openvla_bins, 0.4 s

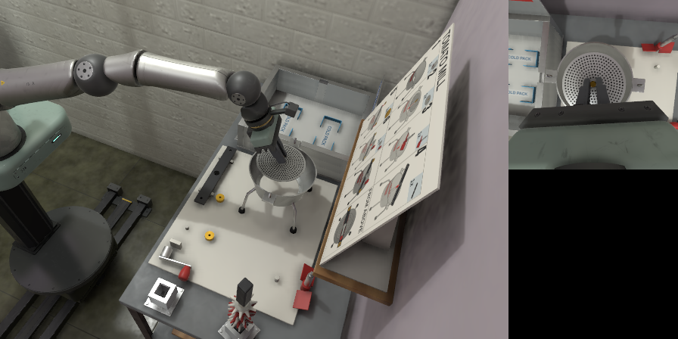R 70 -34 953, 42 65 64, -20 75 -63, 11. Base. Camera 918, 7 -63 -78

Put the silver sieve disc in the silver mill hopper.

129 154 159 128 128 128 0 128 128 128
